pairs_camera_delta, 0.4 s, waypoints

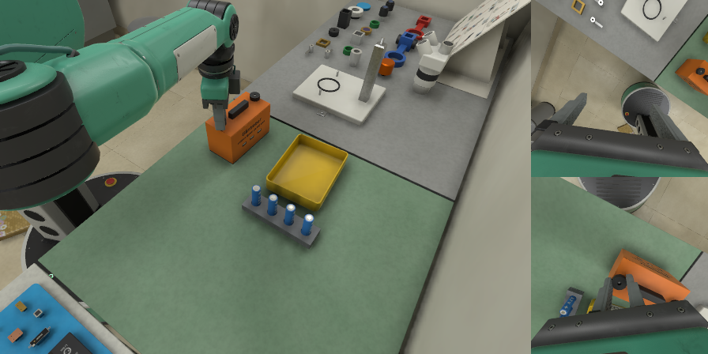R -97 -124 702, -3 63 78, -1 -78 63, 24. L -37 -543 794, -3 63 78, -19 76 -62, 110. Camera 582, 3 -63 -78

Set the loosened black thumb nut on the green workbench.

R: position x=+0 y=-3 z=-3 rotation rx=+1.2 ry=-22.9 rz=-27.7 grip=-2 | L: position x=+0 y=+0 z=+0
